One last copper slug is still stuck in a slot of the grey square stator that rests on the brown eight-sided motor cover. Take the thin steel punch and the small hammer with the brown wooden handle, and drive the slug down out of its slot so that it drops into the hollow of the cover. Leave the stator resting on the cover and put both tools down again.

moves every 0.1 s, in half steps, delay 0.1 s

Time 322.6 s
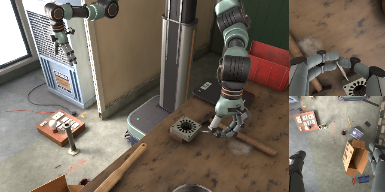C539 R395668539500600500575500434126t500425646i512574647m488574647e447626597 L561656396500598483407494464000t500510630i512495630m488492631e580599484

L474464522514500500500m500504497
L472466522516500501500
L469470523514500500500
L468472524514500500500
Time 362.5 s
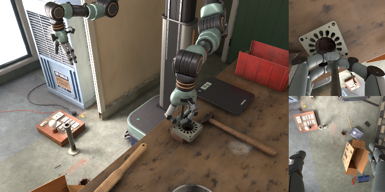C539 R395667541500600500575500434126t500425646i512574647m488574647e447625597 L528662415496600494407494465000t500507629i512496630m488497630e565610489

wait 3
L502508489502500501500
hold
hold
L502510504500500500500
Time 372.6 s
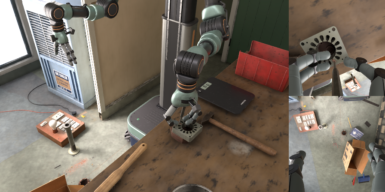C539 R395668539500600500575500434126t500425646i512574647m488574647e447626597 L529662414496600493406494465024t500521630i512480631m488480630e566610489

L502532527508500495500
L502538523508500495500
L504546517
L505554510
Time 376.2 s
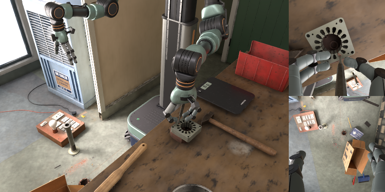C539 R395667540500600500575500434126t500425646i512574647m488574647e446625597 L529662418498600495406496465024t500521630i512480631m488480630e566611490

L500558507
L496556509
L494556510
L496562509
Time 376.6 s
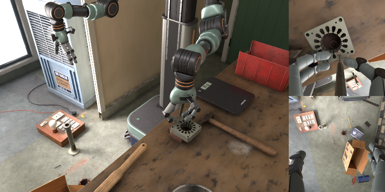C539 R395668540500600500575500434126t500425646i512574647m488574647e446625597 L528662418498600495406496465024t500521630i512480631m488480630e565611491

L505586508
L511610509
L502510489502500501500
L500510488
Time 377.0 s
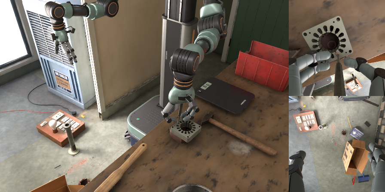C539 R395667542500600499575499434126t500425646i512574647m488574647e446625597 L528663419498600492406495466024t500521630i512480631m488480630e564611491

hold
L498512499503500499500
R499498509
L503512514
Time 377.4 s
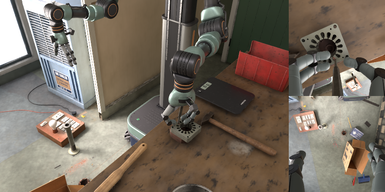C539 R395668538500600500575500434126t500425646i512574647m488574647e446626597 L528662415498600494406496465024t500521630i512480631m488480630e565611490

hold
hold
R500500496 L500516504
L498520511
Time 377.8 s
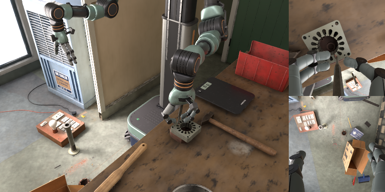C539 R395668539500600500575500434126t500425646i512574647m488574647e446626597 L528662416498600493406496466024t500521630i512480631m488480630e565611490

L497526515
L499532516
L500538512
L502544508
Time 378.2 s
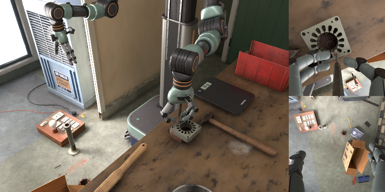C539 R395668540500600500575500434126t500425646i512574647m488574647e446625597 L527662418498600492406495466024t500521630i512480631m488480630e565612492

L505548503
L507552504
L509554504
hold
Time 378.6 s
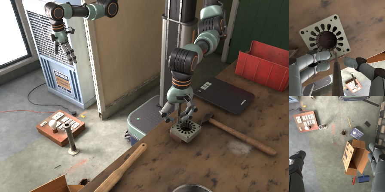C539 R395668540500600500575500434126t500425646i512574647m488574647e446625597 L526662418498600491406495466024t500521630i512480631m488480630e565612492

hold
hold
L507554504
hold
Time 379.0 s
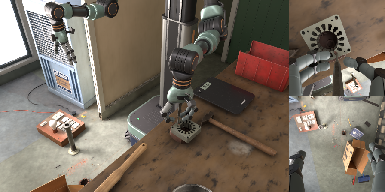C539 R395668540500600500575500434126t500425646i512574647m488574647e446625597 L527662418498600491406495466024t500521630i512480631m488480630e565612492

hold
L506554499
L506554494
L505556492
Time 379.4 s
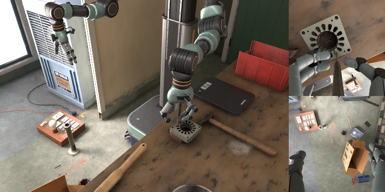C539 R395668540500600500575500434126t500425646i512574647m488574647e446625597 L527662417497600491406494466024t500521630i512480631m488480630e565612491

L507556493
L508558498
L509560501
L507562504
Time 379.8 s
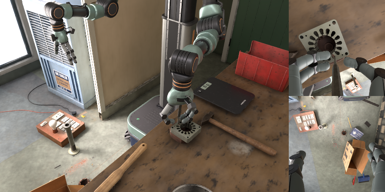C539 R395668540500600500575500434126t500425646i512574647m488574647e446625597 L526662415497600491406495466024t500521630i512480631m488480630e563611490

hold
L507564507
hold
hold
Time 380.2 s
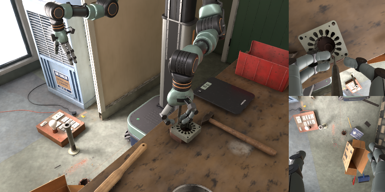C539 R395668541500600500575500434126t500425646i512574647m488574647e446625597 L526663415497600491406495466024t500521630i512480631m488480630e563610490

hold
hold
hold
L508564510
hold
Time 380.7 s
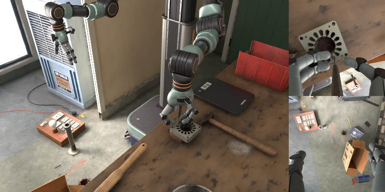C539 R395668541500600500575500434126t500425646i512574647m488574647e446625597 L526662415497600491406495466024t500521630i512480631m488480630e563610490

hold
hold
hold
hold
hold
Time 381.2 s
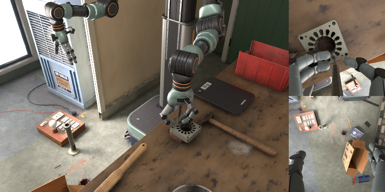C539 R395667541500600500575500434126t500425646i512574647m488574647e446625597 L526663415497600491406495466024t500521630i512480631m488480630e563611490

hold
hold
L509566508
hold
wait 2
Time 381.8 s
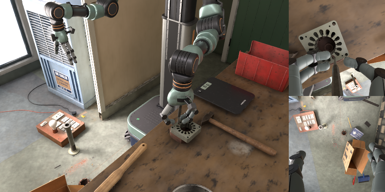C539 R395667541500600500575500434126t500425646i512574647m488574647e446625597 L527663415497600491406494466024t500521630i512480631m488480630e563611490

L507566507
hold
hold
hold
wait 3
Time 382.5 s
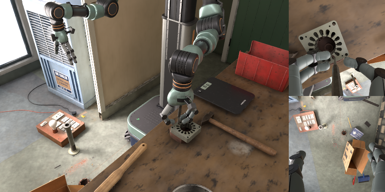C539 R395667541500600500575500434126t500425646i512574647m488574647e446625597 L526663415497600491406495466024t500521630i512480631m488480630e563611490

hold
hold
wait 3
L506566509
hold
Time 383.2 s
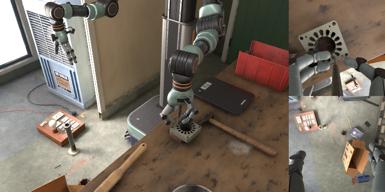C539 R395667541500600500575500434126t500425646i512574647m488574647e446625597 L526663415497600491406495466024t500521630i512480631m488480630e563611490

hold
L509568508
hold
hold
hold
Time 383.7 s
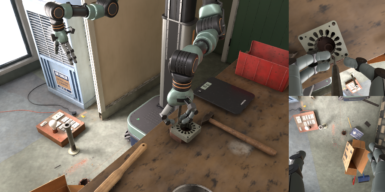C539 R395667541500600500575500434126t500425646i512574647m488574647e446625597 L526663415497600491406495466024t500521630i512480631m488480630e563610490

hold
hold
hold
hold
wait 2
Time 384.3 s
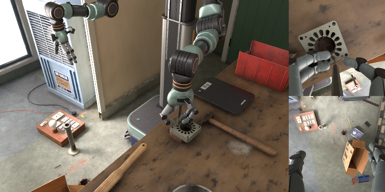C539 R395667541500600500575500434126t500425646i512574647m488574647e446625597 L526663415497600491406494466024t500521630i512480631m488480630e563610490

hold
hold
hold
hold
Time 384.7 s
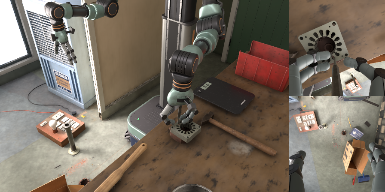C539 R395667541500600500575500434126t500425646i512574647m488574647e446625597 L526663415497600491406495466024t500521630i512480631m488480630e563611490

hold
hold
hold
hold
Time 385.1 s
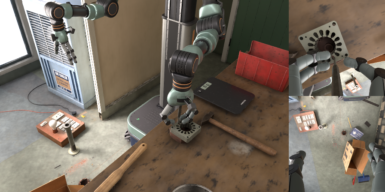C539 R395667541500600500575500434126t500425646i512574647m488574647e446625597 L526663415497600491406495466024t500521630i512480631m488480630e563610490

hold
hold
hold
hold
L508566510
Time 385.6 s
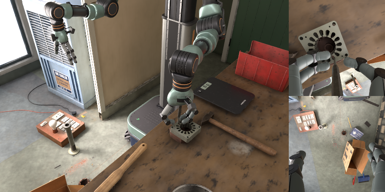C539 R395667541500600500575500434126t500425646i512574647m488574647e446625597 L526663415497600491406495466024t500521630i512480631m488480630e563611490

hold
L506566509
hold
hold
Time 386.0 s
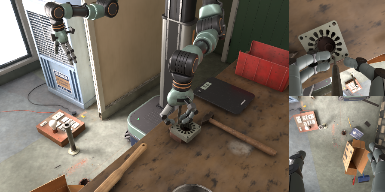C539 R395667541500600500575500434126t500425646i512574647m488574647e446625597 L526663415497600491406495466024t500521630i512480631m488480630e563611490

hold
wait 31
L508566510
hold
hold
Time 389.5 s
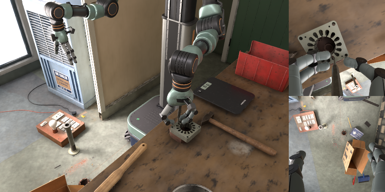C539 R395667541500600500575500434126t500425646i512574647m488574647e446625597 L526663415497600491406495466024t500521630i512480631m488480630e563611490

hold
hold
hold
L508568510
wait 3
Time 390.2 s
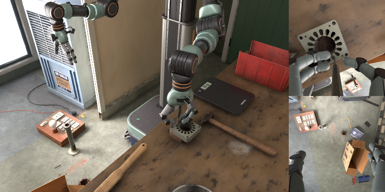C539 R395667541500600500575500434126t500425646i512574647m488574647e446625597 L526663416498600491406495466024t500521630i512480631m488480630e563611490

R502502489
hold
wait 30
L507568507
hold
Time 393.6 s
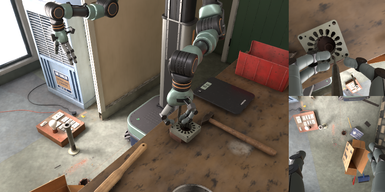C539 R395667541500600500575500434126t500425646i512574647m488574647e446625597 L526663416498600491406495466024t500521630i512480631m488480630e563611490

hold
hold
hold
hold
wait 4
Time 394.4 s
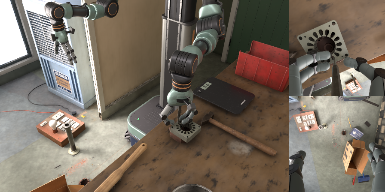C539 R395667541500600500575500434126t500425646i512574647m488574647e446625597 L526663415497600491406495466024t500521630i512480631m488480630e563611490

hold
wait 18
L509568508
hold
hold
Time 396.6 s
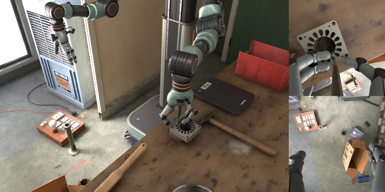C539 R395667541500600500575500434126t500425646i512574647m488574647e446625597 L526663415497600491406495466024t500521630i512480631m488480630e563611490

hold
hold
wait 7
L506568509
hold
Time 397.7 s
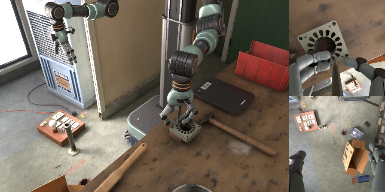C539 R395667541500600500575500434126t500425646i512574647m488574647e446625597 L526663415497600491406495466024t500521630i512480631m488480630e563611490

hold
hold
hold
L508568510
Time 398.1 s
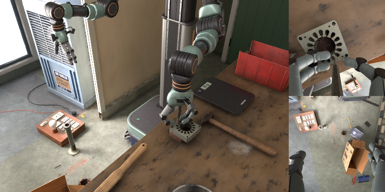C539 R395667541500600500575500434126t500425646i512574647m488574647e447625597 L526663415497600491406495466024t500521630i512480631m488480630e563611490

hold
hold
hold
hold
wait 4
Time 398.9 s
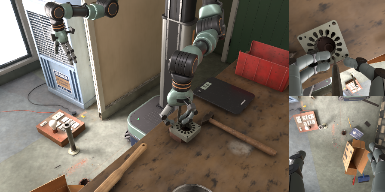C539 R395667541500600500575500434126t500425646i512574647m488574647e446625597 L526664416497600491406495466024t500521630i512480631m488480630e563611490

hold
hold
hold
hold
hold
hold
hold
hold
hold
hold
hold
hold
hold
hold
hold
hold
hold
hold
hold
hold
L506568509
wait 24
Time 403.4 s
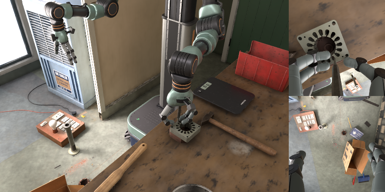C539 R395667541500600500575500434126t500425646i512574647m488574647e446625597 L526664416497600491406495466024t500521630i512480631m488480630e563611490

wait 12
L506566509
hold
hold
hold
hold
hold
hold
hold
hold
L509566508
hold
hold
hold
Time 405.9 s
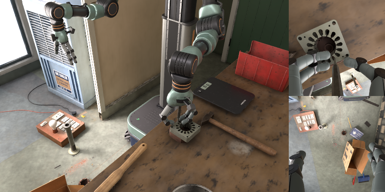C539 R395667541500600500575500434126t500425646i512574647m488574647e446625597 L526664416497600491406495466024t500521630i512480631m488480630e563611490

L506566509
hold
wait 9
L507566507
hold
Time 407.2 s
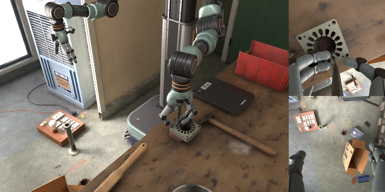C539 R395667541500600500575500434126t500425646i512574647m488574647e446625597 L526664416498600491406495466024t500521630i512480631m488480630e563611490

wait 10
L506566509
hold
hold
hold
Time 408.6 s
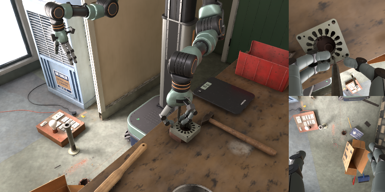C539 R395667541500600500575500434126t500425646i512574647m488574647e446625597 L526664416498600491406495466024t500521630i512480631m488480630e563611491

hold
hold
hold
hold
L507566507
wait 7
L509566508
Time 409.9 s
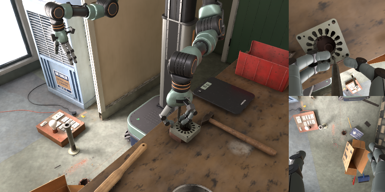C539 R395667541500600500575500434126t500425646i512574647m488574647e447625597 L526664416498600491406495466024t500521630i512480631m488480630e563611491

hold
hold
L507566507
hold
hold
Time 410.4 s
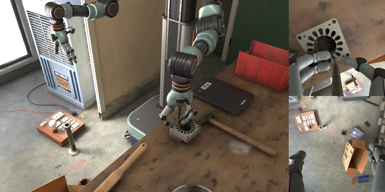C539 R395667541500600500575500434126t500425646i512574647m488574647e447625597 L526664416498600491406495466024t500521630i512480631m488480630e563611491

hold
L507566507
hold
hold
hold
hold
hold
L507566507
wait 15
L506566506
hold
